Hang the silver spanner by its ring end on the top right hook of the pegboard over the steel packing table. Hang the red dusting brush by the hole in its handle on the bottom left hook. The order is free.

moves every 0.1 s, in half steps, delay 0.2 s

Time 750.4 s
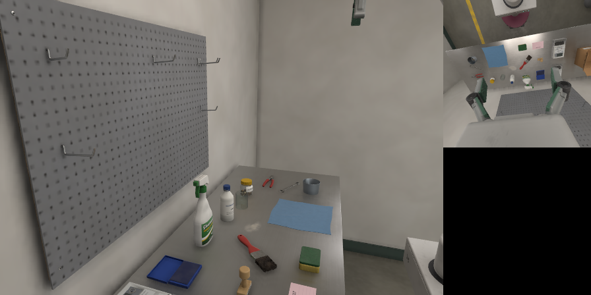C515 R596472469500600500465500406126e668497435

hold
R500504507
R501510519500502500500
R501524540500504500500
R500540568500506500500
R499558592500506500500
R500576611500504500492
R502588617500500500500
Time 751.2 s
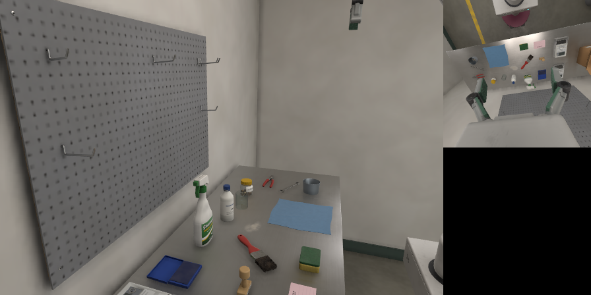C515 R596475474500600500463500407126e671497435

R501594620503496501479
R500598618503490501500
R501600615503486501478
R501604615502482499500
R501606613502480499472
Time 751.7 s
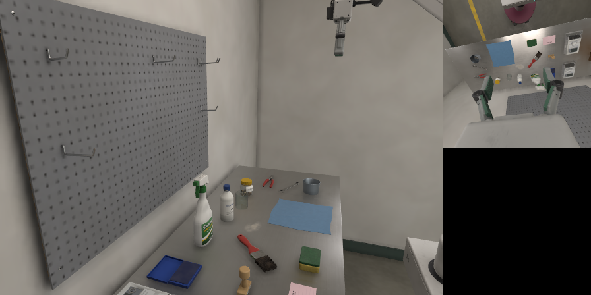C515 R596493499500600499464499407105e677496432

R500606611502476499500
R500606611503474501475
R499608609503470501500
R501608608503470501481
R499610607502468499500
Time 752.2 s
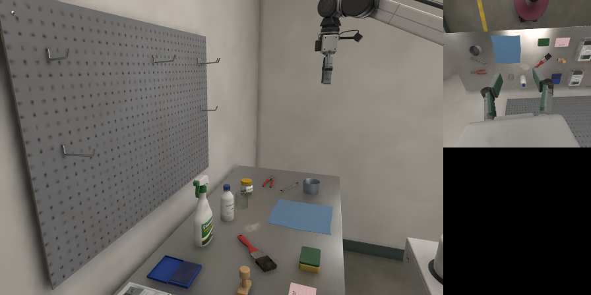C515 R596516523500600499479499402064e675497435

R499610607502466499493
R499612607502464499500
R501612605500464500500
R502612603500464500500
R502612603500464500500
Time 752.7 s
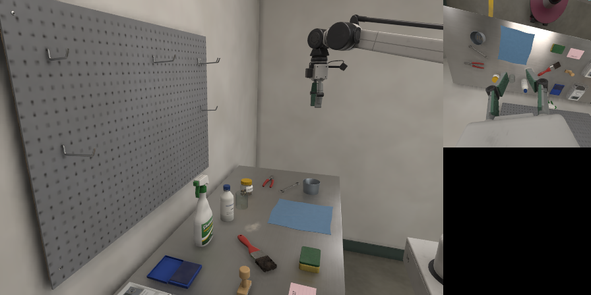C515 R595540546500600500503500400042e669498444

R502614603503464501500
R499614602503464501500
R501616601503464501500
R499616599502464499500
R501616598500466500500
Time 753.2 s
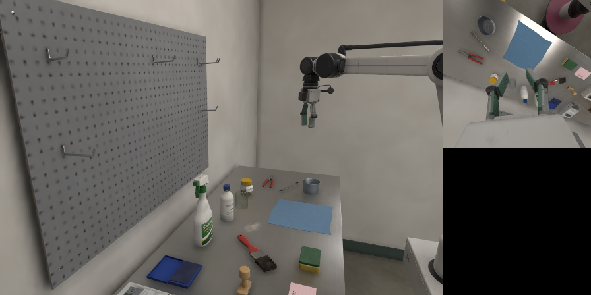C515 R595565569500600500530500405042e662502459

R501616598500466500500
R500618597500468500500
R500620597503470501500
R499622595503472501500
R500622594503474501500
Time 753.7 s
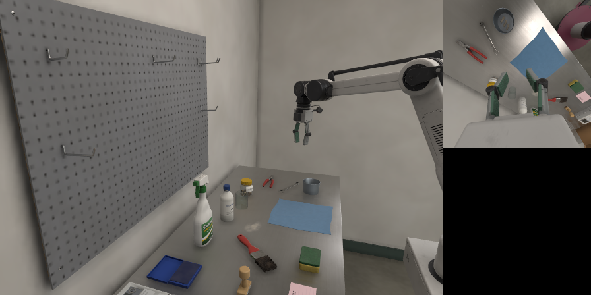C515 R595590590500600499554499416042e654511478

R501622591500476500500
R502624588500480500500
R501624584500486500500
R500624579
R500612565
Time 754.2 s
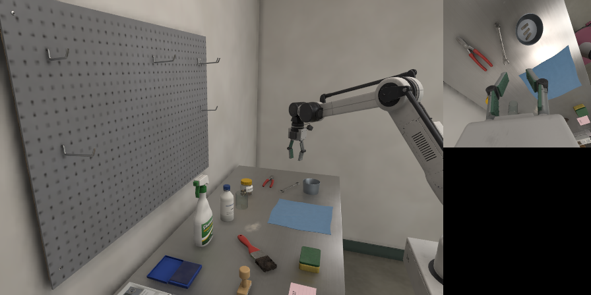C515 R595617610500600499569500428042e648526498

R499594549
R500566529
R500542514
R501524504
hold
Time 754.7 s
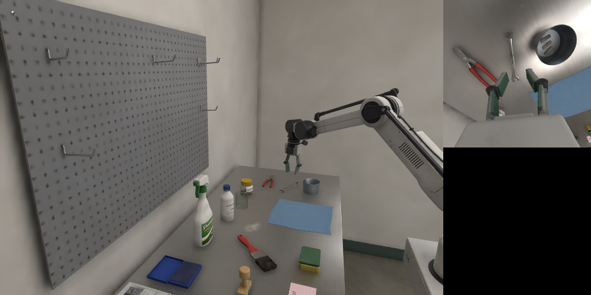C515 R595639623500600499571500430042e644542512

hold
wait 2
R499504506500502500500
R499510510
R498526516500504500500
R498542516500506500494
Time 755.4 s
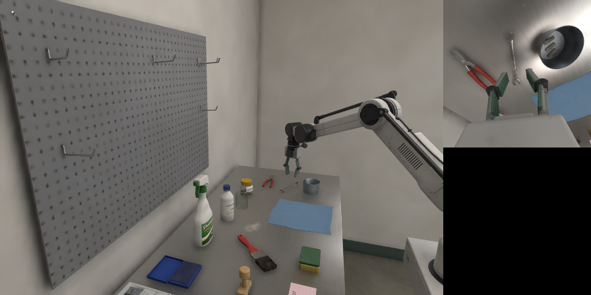C515 R595643624500600500571500430042e644543513

R497556514500508500500
R498564511500508500492
R500564507
R501558504
R501546502
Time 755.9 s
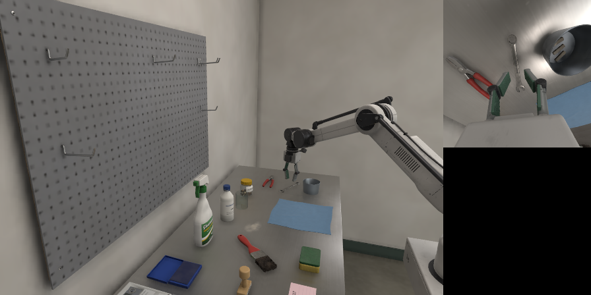C515 R595652627500600500568500426030e642549517

R500534500
R500522500
R500514500
hold
hold
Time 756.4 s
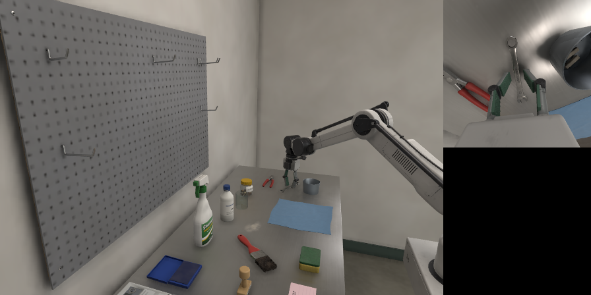C515 R595661627500600500567500426030e642554519

R500502500500500500490
R500502500500500500490
R500502500500500500490
R500502500500500500490
R500502500500500500490
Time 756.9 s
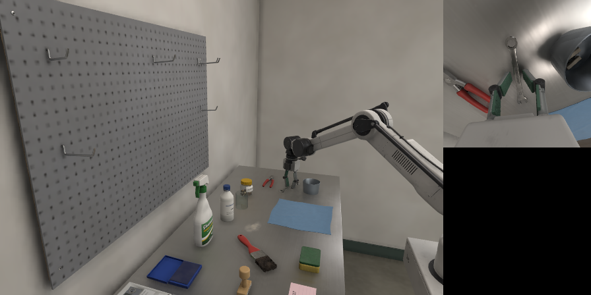C515 R595662627500600500567500426021e641554520

R500502500500500500485
hold
hold
hold
hold
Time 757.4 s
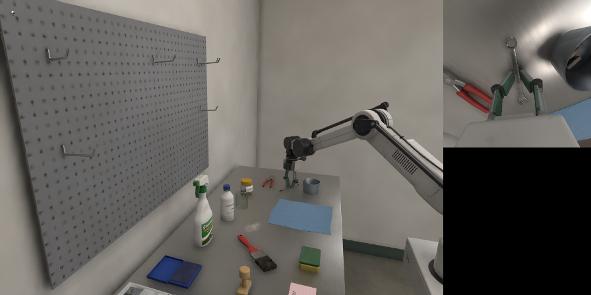C515 R595662627500600500567500426014e641554520

R500496500
R500484500e500482500
R500464500e500462500
R500446500e500446500
R500440500e499440498
R500446500e500444500
R500458500e500458500
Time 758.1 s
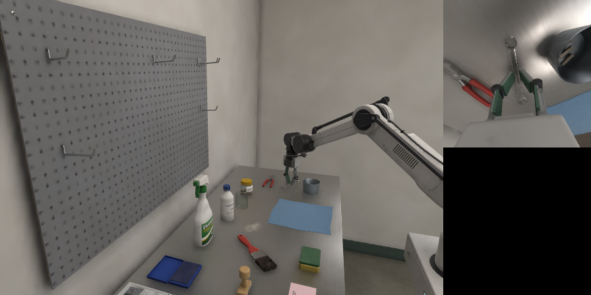C515 R595656627500600500567500426013e641549520

hold
hold
hold
hold
hold
hold
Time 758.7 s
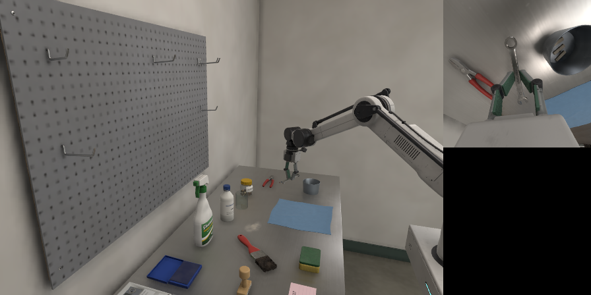C515 R595649628500600500567500426013e641541520

R499486498
R499470498
R497438495
R495410489
R489382481501504502500
R485364471502514503500
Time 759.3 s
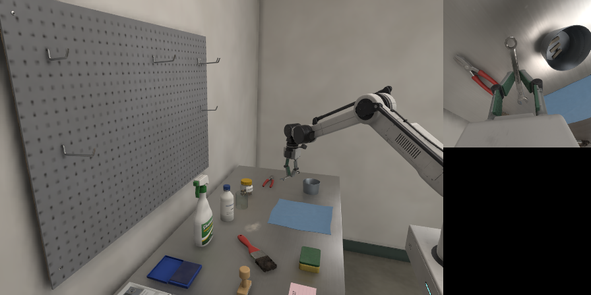C515 R594643627500600500567500426013e642539518

R481356465503536505500
R476356461506560508500
R474360457505580511500
R473366456504590517500
R473374456502596518500
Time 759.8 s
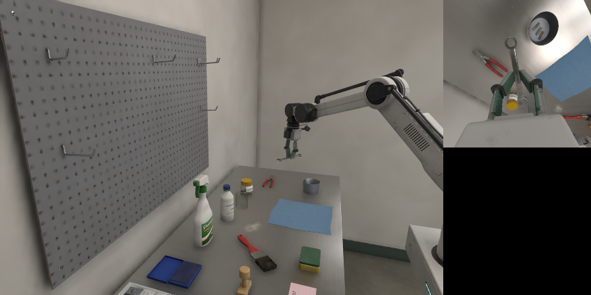C515 R591614621497600503547504412013e644524508

R471382457502596521500
R469390458497598521500
R469396458497596524500
R471400457495596525500
R472404459493596526500
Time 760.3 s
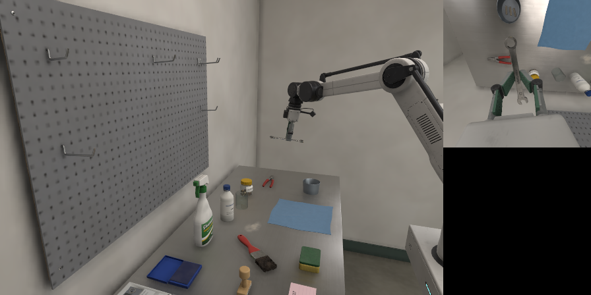C515 R585587611488599509477506403013e649509493

R469408458489596527500
R468412459487596528500
R468412459486594529500
R468412459484594530500
R469414458482594534500
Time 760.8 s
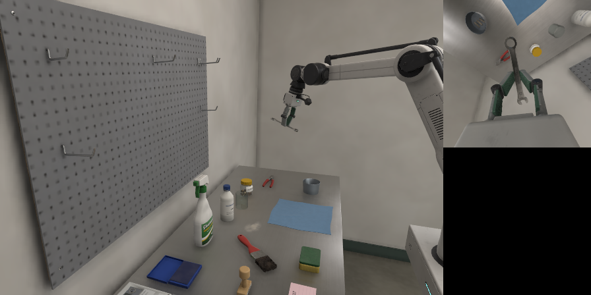C515 R578567602478596516419491442013e653500481

R465416459480592535500
R463418455477592535500
R463418455476590536500
R461418456474590537500
R460416455472588538500
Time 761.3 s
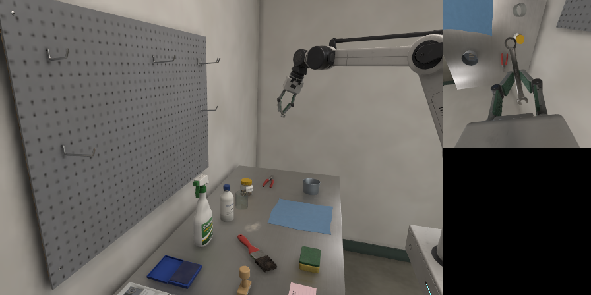C515 R571548593468592521407465509013e656494471

R456416453470586537500
R453416452466586540500
R448414448465584541500
R443414444461584543500
R436412442459582542500
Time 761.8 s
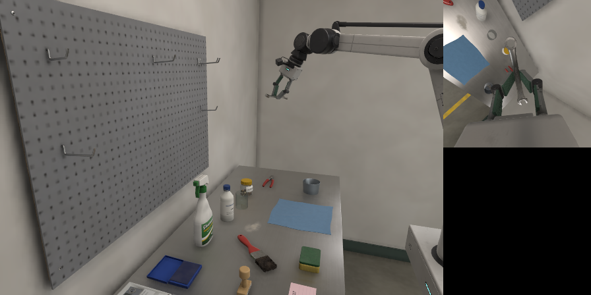C515 R561530583458587525445454570013e658491462

R430410439457578543500
R419410434454574543500
R410412431456570542500
R401424432457558536500
R399440436462546530500
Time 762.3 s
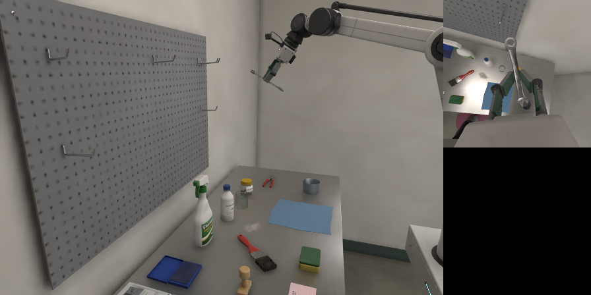C515 R547511570448581526509474596013e658489457

R410460449474526522500
R428478464485512513500
R453488476
R471496489498498504500
R486498493
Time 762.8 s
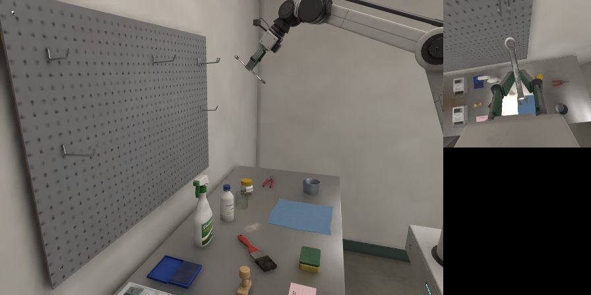C515 R528501558441577524536499593013e651491458

hold
hold
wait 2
R498500504
R493498507
R485494513
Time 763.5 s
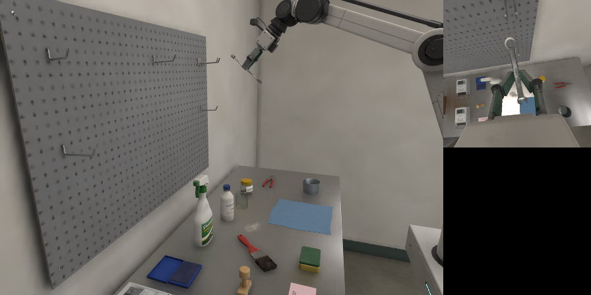C515 R525500557439576523535500594013e650492459

R476492518
R470490523
R466490525
R468490524500500500500
R471492522
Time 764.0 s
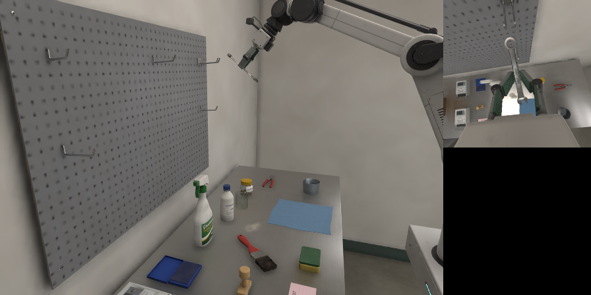C515 R521499560440576522535500594013e645495463

R475494520
R476496518
R478500515
R480504513500502500500
R485510510
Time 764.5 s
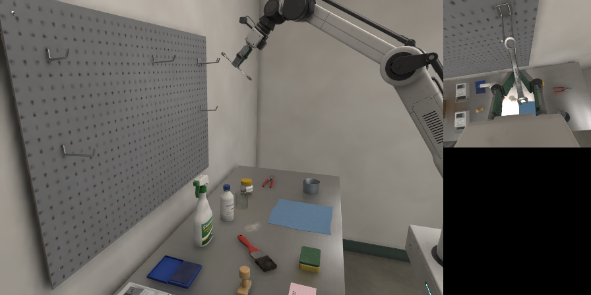C515 R515497565440577522535500594013e636502472

R488516508
R489520505
R491522504
R488524503501500504500
R486526505503500512500
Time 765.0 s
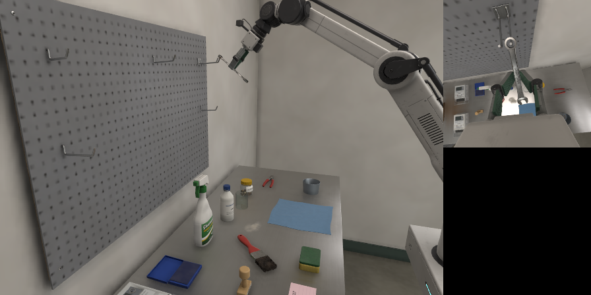C515 R512500567440577523536500593013e632505474

R484528506508500523500
R481530508512500533500
R480528509516500538500
R477526508515500540500
R475522510515500540500
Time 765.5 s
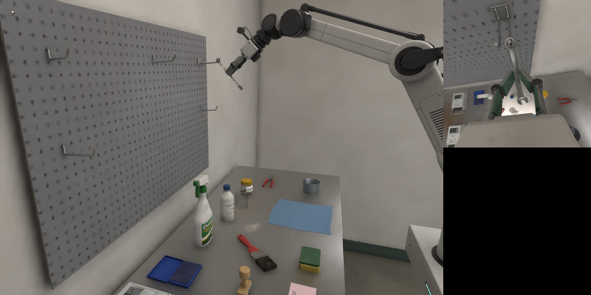C515 R508507568430566526536501593013e640498468

R473520511515500540500
R472516512515500540500
R467514512515500540500
R461512514515500540500
R455512516515500540500
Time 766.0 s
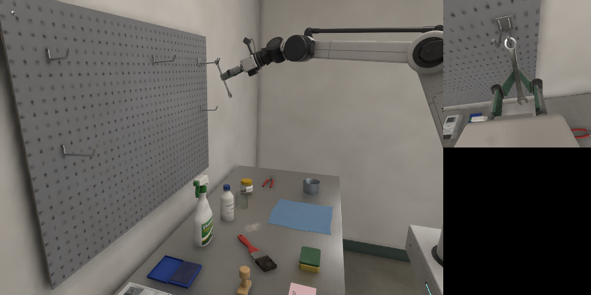C515 R502511570413538532535501594013e648493461

R456512517515500536500
R461512517511500531500
R472508512508500523500
R481506508506500516500
R491502504
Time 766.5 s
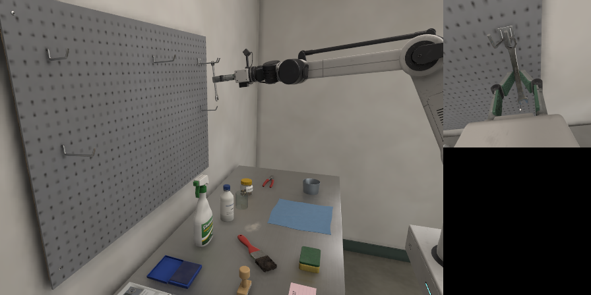C515 R493514573407511535535501594013e644495464

R497502502502500503500
hold
hold
hold
R500500500500500500500
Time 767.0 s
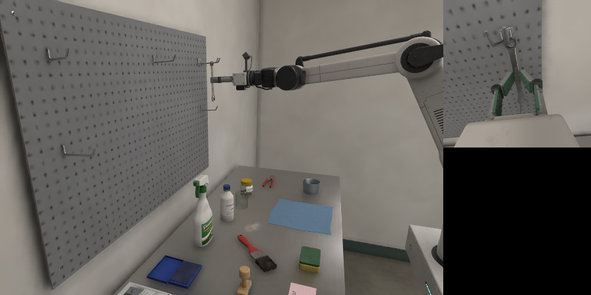C515 R491514574406504535535501594013e642496465

hold
hold
hold
R500500500500500500528
hold
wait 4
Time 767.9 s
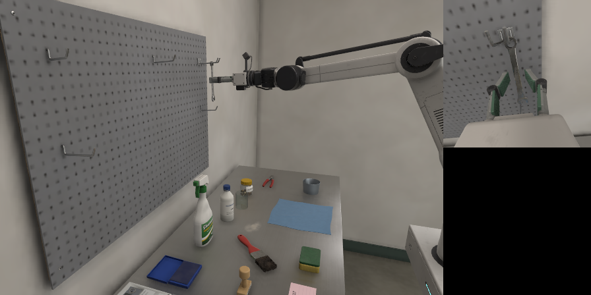C515 R491514574406504535535501594041e642496465

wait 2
R506502498
R516502494
R534502487
R554504476502500499500
R574522452512498492500
R585546429524494486500
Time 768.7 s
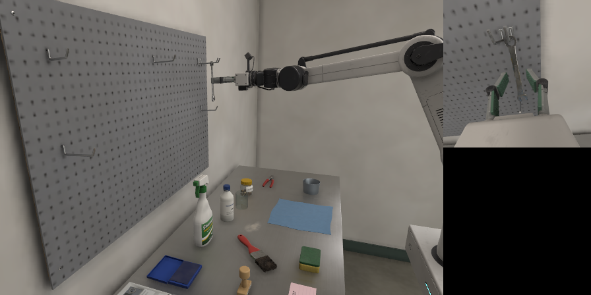C515 R495514573406504535535501594042e644495464

R577568414545488474500
R562578413565482464500
R545580419577476457500
R533578424581474455500
R528574431582470457500
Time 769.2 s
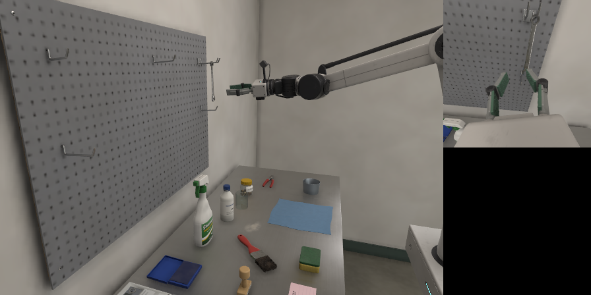C515 R511526558405509530526468591042e656489453

R524572436582468457503
R522568439580466458500
R519566442579464459507
R517564443580462461500
R515562447578460462505
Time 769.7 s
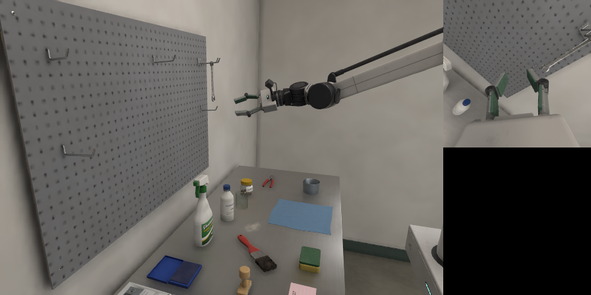C515 R517541543405524519491418556047e662486448

R516562448578458462500
R516560448576456463505
R514560449575452464500
R513560451573450465505
R511558452573448465500
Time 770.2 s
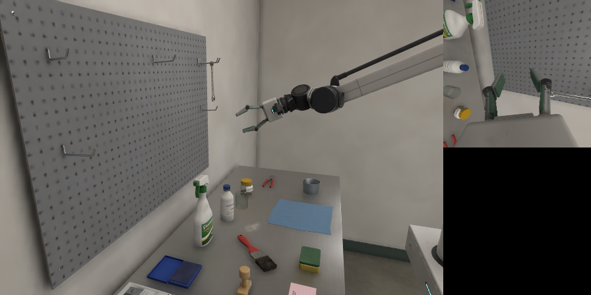C515 R520555532409541510459409494059e663486445

R512558453571446466504
R514558452570442467500
R513558455568440469503
R512558453565438468500
R510558454564436469500
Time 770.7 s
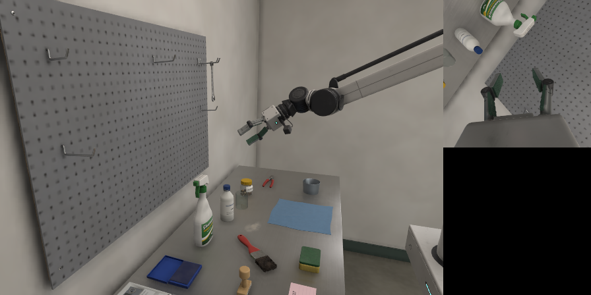C515 R523567521419559502455441433070e663486444

R510558454562434470500
R511558456561432469503
R513558455559430470500
R513558455556428469500
R510560454553426471500
